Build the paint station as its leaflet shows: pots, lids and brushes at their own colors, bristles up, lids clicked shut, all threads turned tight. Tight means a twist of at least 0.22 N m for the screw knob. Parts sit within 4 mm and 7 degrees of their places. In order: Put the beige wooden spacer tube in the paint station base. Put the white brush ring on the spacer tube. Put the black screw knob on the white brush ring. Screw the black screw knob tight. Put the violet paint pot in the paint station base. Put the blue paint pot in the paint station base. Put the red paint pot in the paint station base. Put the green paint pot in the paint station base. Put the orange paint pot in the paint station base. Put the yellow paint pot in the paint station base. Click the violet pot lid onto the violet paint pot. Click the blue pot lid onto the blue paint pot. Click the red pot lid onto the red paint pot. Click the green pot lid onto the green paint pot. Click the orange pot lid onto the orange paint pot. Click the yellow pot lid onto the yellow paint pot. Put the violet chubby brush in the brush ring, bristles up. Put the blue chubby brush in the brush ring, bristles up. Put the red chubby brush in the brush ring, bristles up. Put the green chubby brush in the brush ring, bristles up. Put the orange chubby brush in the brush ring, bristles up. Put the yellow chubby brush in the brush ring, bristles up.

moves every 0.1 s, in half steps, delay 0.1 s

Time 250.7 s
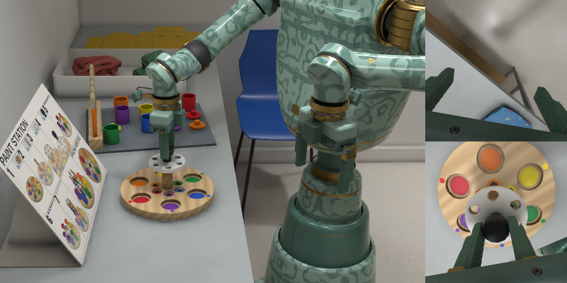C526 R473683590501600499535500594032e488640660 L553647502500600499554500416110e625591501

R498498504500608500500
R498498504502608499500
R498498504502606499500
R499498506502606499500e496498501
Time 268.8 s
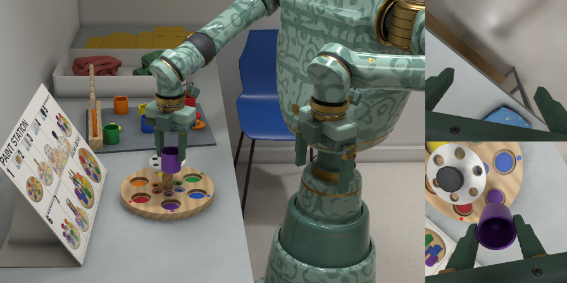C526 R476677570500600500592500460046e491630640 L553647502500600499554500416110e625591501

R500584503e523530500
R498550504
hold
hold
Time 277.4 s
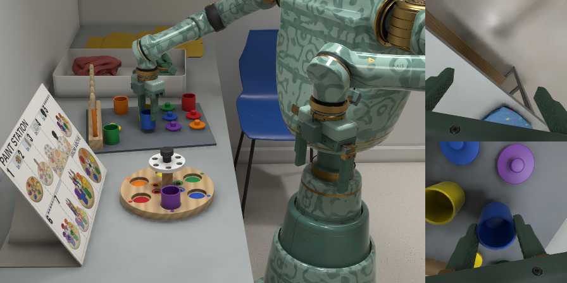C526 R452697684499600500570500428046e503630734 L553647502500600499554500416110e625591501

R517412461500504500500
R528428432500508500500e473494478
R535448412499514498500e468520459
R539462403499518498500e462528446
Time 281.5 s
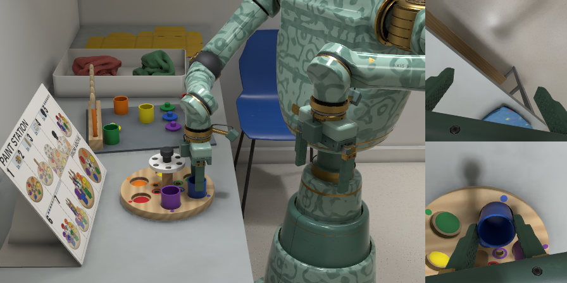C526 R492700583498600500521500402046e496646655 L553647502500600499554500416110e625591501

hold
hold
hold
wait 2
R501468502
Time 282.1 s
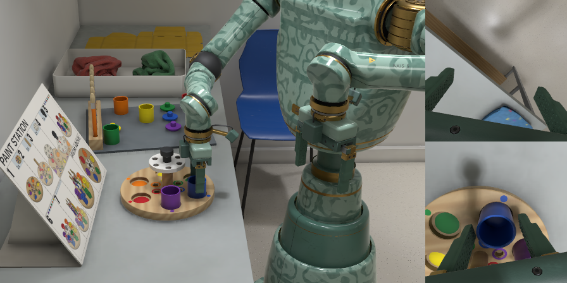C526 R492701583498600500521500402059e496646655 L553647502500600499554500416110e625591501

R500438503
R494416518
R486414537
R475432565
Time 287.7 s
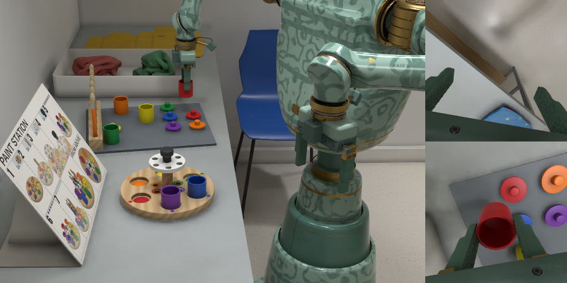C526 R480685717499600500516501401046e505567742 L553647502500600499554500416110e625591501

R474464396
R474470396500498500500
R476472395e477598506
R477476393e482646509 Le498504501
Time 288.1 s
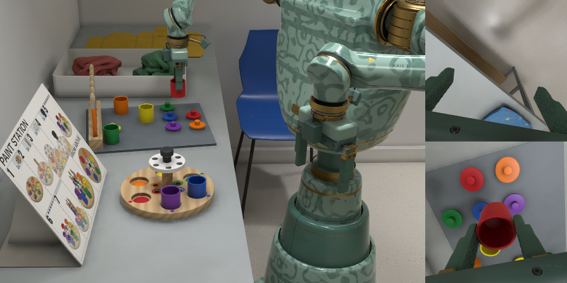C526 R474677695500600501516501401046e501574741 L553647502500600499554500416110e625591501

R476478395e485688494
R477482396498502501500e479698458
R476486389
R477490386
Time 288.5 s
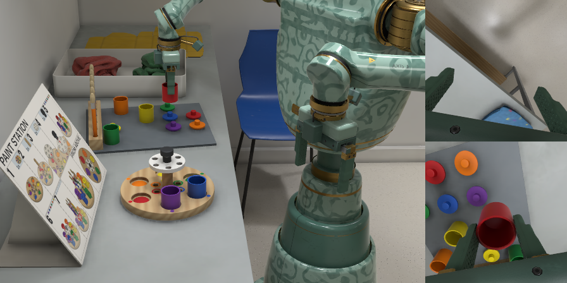C526 R469673673500600500516500401046e498609739 L553647503500600499554500416110e625592501

R478492385501498502500
R482492387
R485494387498498501500
R485492387e465528390
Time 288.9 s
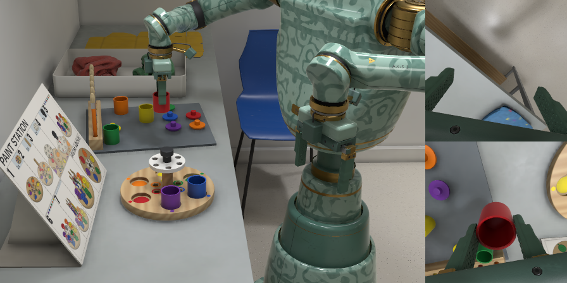C526 R465671650500600501517501401046e487627717 L553647502500600499554500416110e625592501

R486492389e471520388
R489490389e475510390
R489490389e479502389
R489486389498498501500e486496389
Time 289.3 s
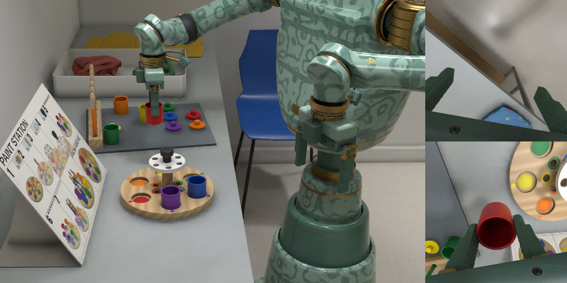C526 R462670626500600501517501401046e480631694 L553647502500600499554500416110e625592501

R489486389e496492388
R492484389e503488388
R495486390e511484387
R495490390e521482387
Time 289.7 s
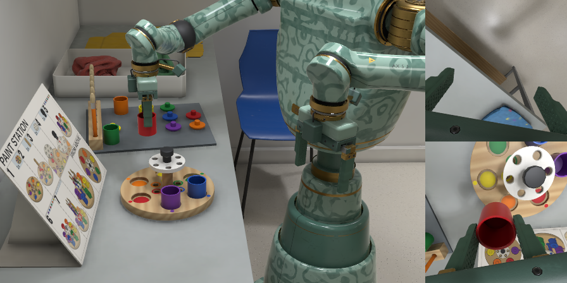C526 R459667603500600501518501402046e478629670 L553647502500600499554500416110e625592501

R493502394
R493534414
R496568440498500501500
R496594470
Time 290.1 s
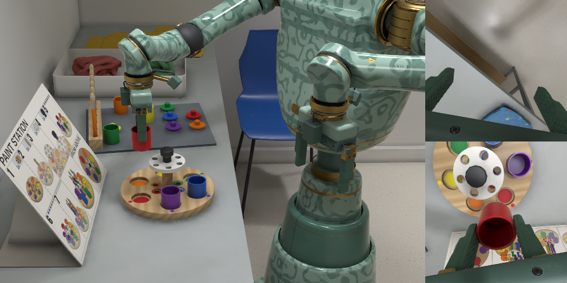C526 R458668581500600501518501402046e484625647 L553647502500600499554500416110e625592501

R498606491
R498600501
R498582504
R498550504
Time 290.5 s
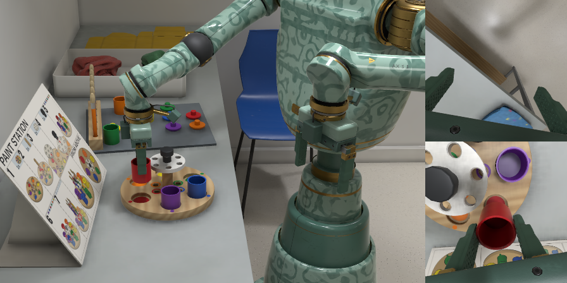C526 R458687577500600501518501402046e490629641 L553647502500600499554500416110e625592501

hold
hold
hold
hold
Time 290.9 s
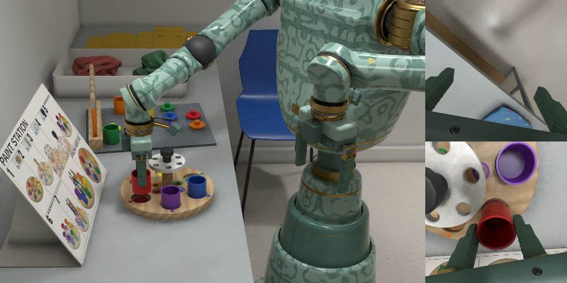C526 R457693577499600500518500402046e491631641 L553647502500600499554500416110e625592501

hold
hold
R501502502
hold
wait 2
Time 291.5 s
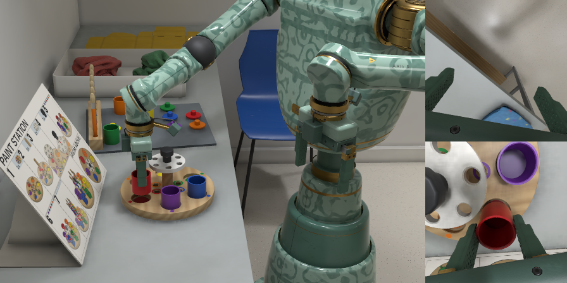C526 R457694577499600500518500402046e491631641 L553647502500600499554500416110e625592501

R498512501
R496526501
R497528500
R498520501
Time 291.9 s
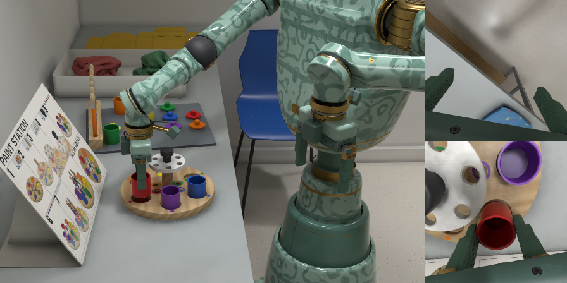C526 R457697577499600500518500402046e492631640 L553647502500600499554500416110e625592501

R501516502
R501516502
R500510500
hold
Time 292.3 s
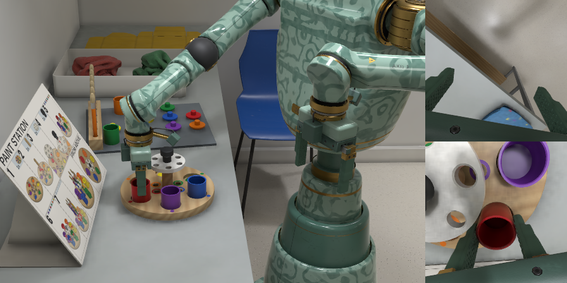C526 R457701577499600500518500402046e493631639 L553647502500600499554500416110e625592501

hold
R500500500500500500512
hold
hold
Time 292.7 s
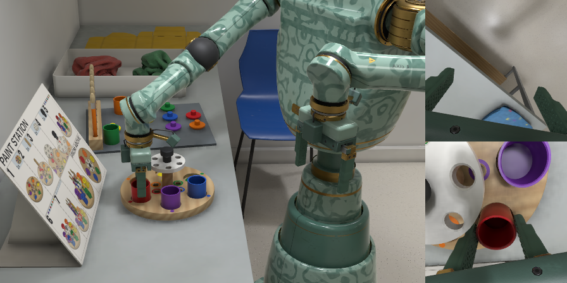C526 R457701577499600500518500402059e493631638 L553647502500600499554500416110e625592501

hold
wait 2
R501500502
R501496502
R501472502
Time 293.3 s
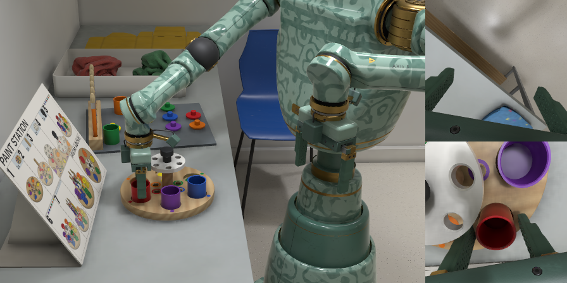C526 R457701577499600500518500402058e493631638 L553647502500600499554500416110e625592501

R498444504
R492426522
R485422545498500501503
R476436573500500503500
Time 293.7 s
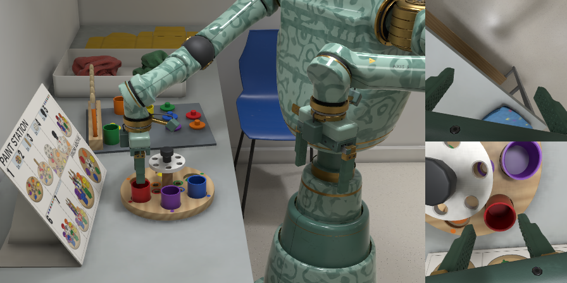C526 R456690580499600500518500402058e490632643 L553647502500600500554500416110e625592501

R469458593499500506503
R466478603501500507500
R465486604499500506500
R465490604501500504500
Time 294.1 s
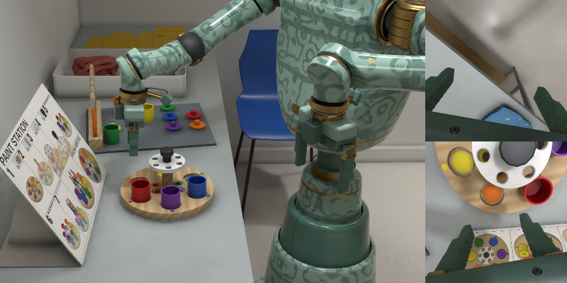C526 R449682599494600498518500402063e484635662 L553647502500600500554500416110e625592501

R464490607501500504503
R466492606501500504500
R466492606501500504500
R466492606501500504500
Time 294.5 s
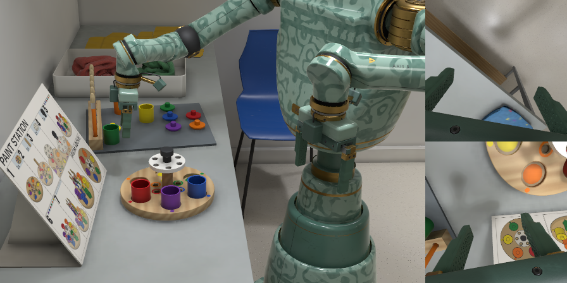C526 R442680620490600498518500402066e482636681 L553647502500600500554500416110e625592501

R465490604499500506500
R465490604499500506500e512492580
R465492604499500506500
R466498603499500506500
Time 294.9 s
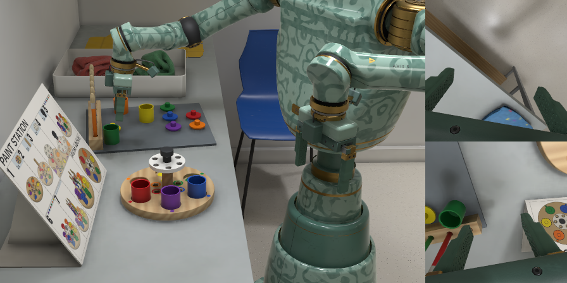C526 R435678642486599497519500402066e483634700 L553647502500600500554500416110e625592501

R467504600499500506500
R472528588501500504500
R478552569500500503500
R487566538
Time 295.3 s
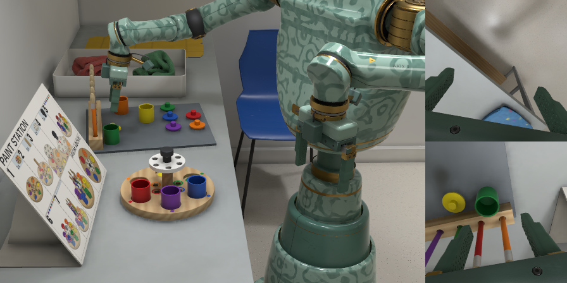C526 R429681661483599497519500402066e487631714 L553647502500600499554500416110e625592501

R496562514
R500540500
hold
hold
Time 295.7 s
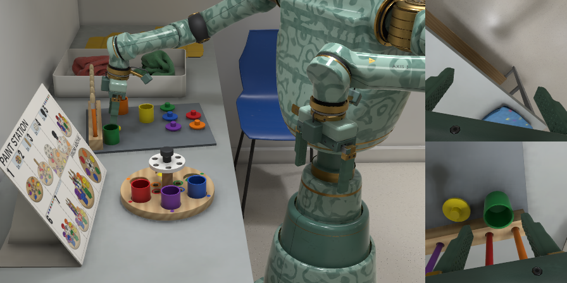C526 R427692665483598497519500402066e490635715 L553647502500600499554500416110e625592501

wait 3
R502498499
hold
hold
R500498500
hold
R500502500
R495520497
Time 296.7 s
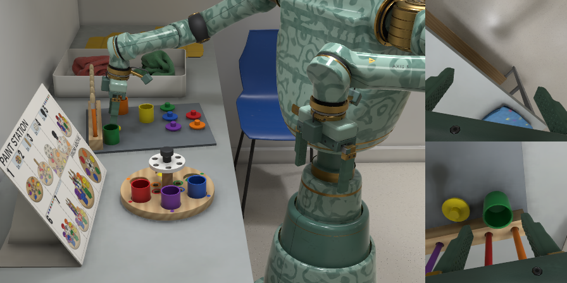C526 R427692664483598497519500402066e490635714 L553647502500600499554500416110e625592501

R489542493
R489552493
R496550498
R500532500
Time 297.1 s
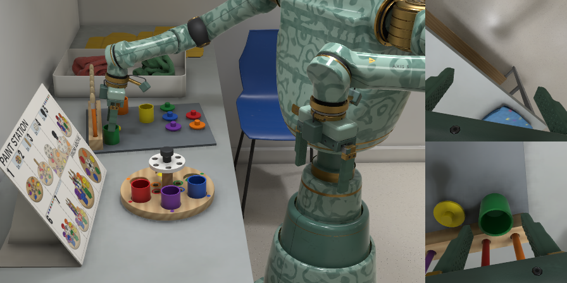C526 R425699663483598497519500402066e490638711 L553647502500600499554500416110e625592501

hold
hold
R503498500500500500475
hold
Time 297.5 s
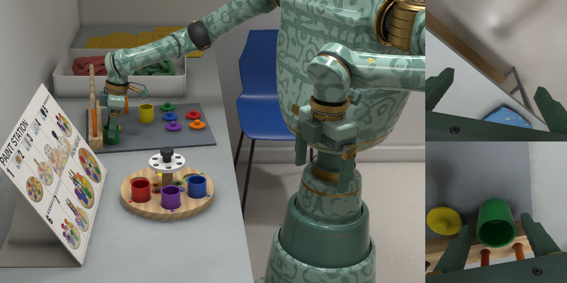C526 R425703663483598497519500402066e491639709 L553647502500600499554500416110e625592501

hold
R500500500
hold
hold
R500472500
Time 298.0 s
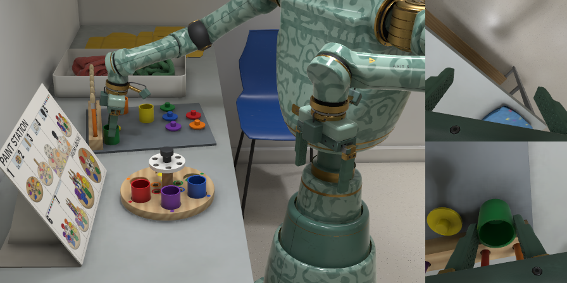C526 R426703663483598497519500402047e491639710 L553647502500600499554500416110e625592501

R500442500
R500412500
R505402496
R522406480
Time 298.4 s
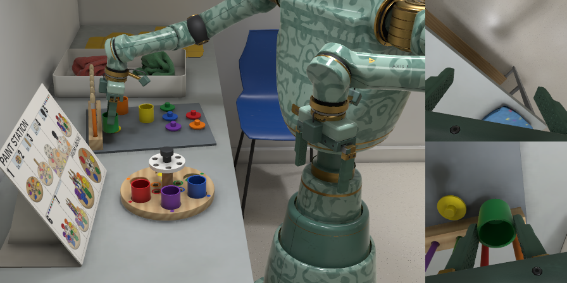C526 R426690663482598497519500402047e490636712 L553647502500600499554500416110e625592501

R543422461
R562448443500498500500
R572468433e495506484
R579482425502496499500
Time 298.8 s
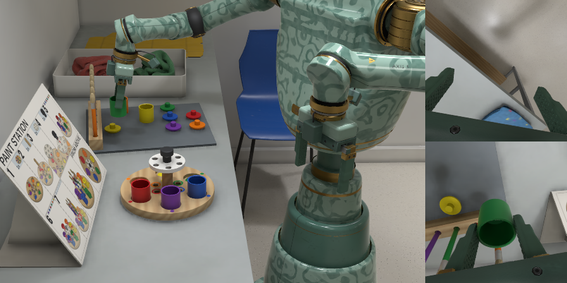C526 R435676654482598497519500402047e487631714 L553647502500600499554500416110e625592501

R579490425
R580494424
R579494425499498498500
R580494424e492516448
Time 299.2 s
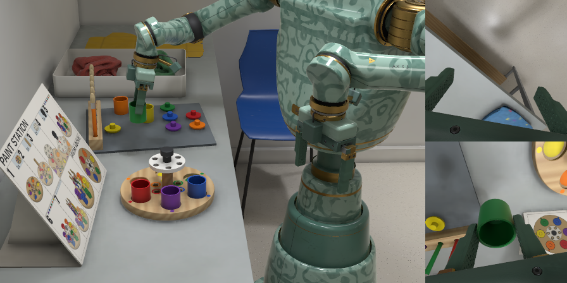C526 R451674639482598497521501402047e486633708 L553647502500600499554500416110e625592501

R580494424499498498500e493516442
R579492425e489512437
R577492427500496500500e488508433
R579494425e492506428
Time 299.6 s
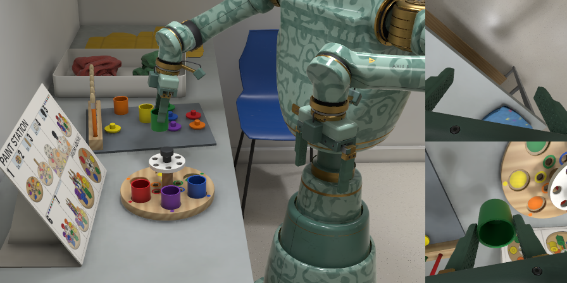C526 R468673623482598497522501402047e483636696 L553647502500600499554500416110e625592501

R579498425e496506424
R577510427499498498500
R571526434
R547556456
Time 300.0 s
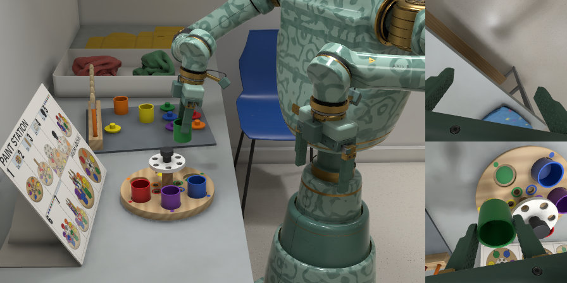C526 R484674607483598496524501403047e483637680 L553647502500600499554500416110e625592501

R524584479
R508586494e549558507
R501570502e540544512
R500542503
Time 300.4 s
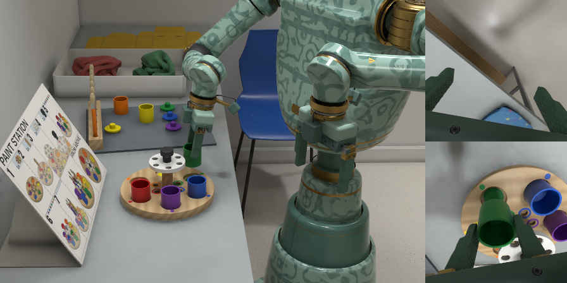C526 R489689603483599496524500403047e490647675 L553647502500600499554500416110e625592501

hold
hold
hold
R498500501
R498502501
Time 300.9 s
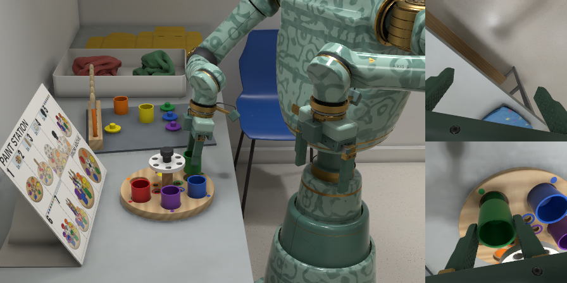C526 R489693603483598496524500403047e493650676 L553647502500600499554500416110e625592501

R501514502
R501526502
R503528500
R503522500
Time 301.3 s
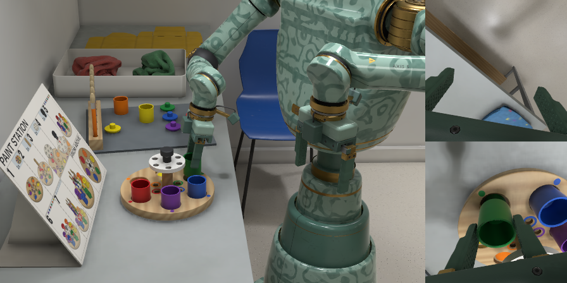C526 R489696603483598496524500403047e494651677 L553647502500600499554500416110e625592501

R501520502
R500518500
R500510500
hold
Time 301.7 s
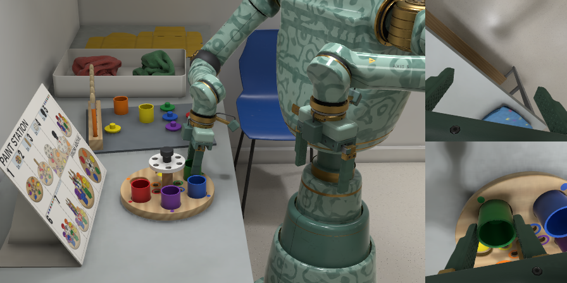C526 R489700603483598496524500403047e496652677 L553647502500600499554500416110e625592501

hold
hold
R501500502
R500502503
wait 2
R501502502
hold
R501502502500500500512
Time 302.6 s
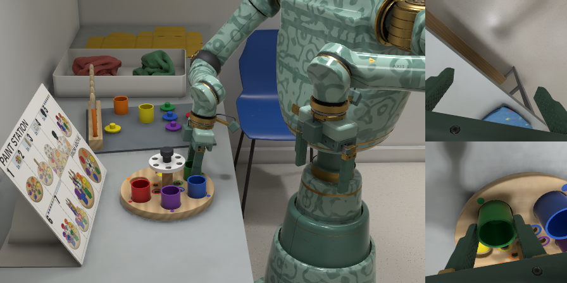C526 R489701603483598496524500403047e496652678 L553647502500600499554500416110e625592501

hold
hold
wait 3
R500470500
R500440503
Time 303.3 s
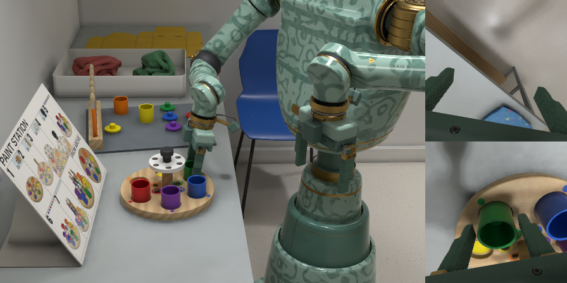C526 R489701603483598496524500403059e496652678 L553647502500600499554500416110e625592501

R493416513
R485412530500500500503
R468430556
R456458580502502496500
